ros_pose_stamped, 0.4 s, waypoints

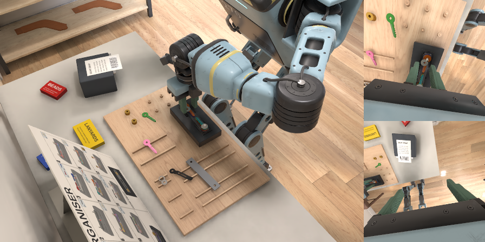R 438 -249 339, 0 0 -100, 0 -100 0, 110. L 420 147 69, 0 0 -100, -100 -1 0, 28. Base. Camera 800 732 860, -33 -54 -78, -84 55 -3
right_pose: {position: {x: 0.4382, y: -0.2493, z: 0.3391}, orientation: {x: -1.000, y: 0.000, z: 0.000, w: 0.000}}
right_gripper: {position: 0.1100}
left_pose: {position: {x: 0.4202, y: 0.1472, z: 0.0691}, orientation: {x: -0.710, y: 0.705, z: 0.002, w: 0.001}}
left_gripper: {position: 0.0275}
base: {forward: 0.0000, left: 0.0000, turn_left: 0.000}

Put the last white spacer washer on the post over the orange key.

right_pose: {position: {x: 0.4383, y: -0.2493, z: 0.3390}, orientation: {x: -1.000, y: 0.000, z: 0.000, w: 0.000}}
left_pose: {position: {x: 0.4200, y: 0.1475, z: 0.0586}, orientation: {x: -0.711, y: 0.704, z: 0.001, w: 0.002}}
base: {forward: 0.0001, left: 0.0000, turn_left: 0.000}
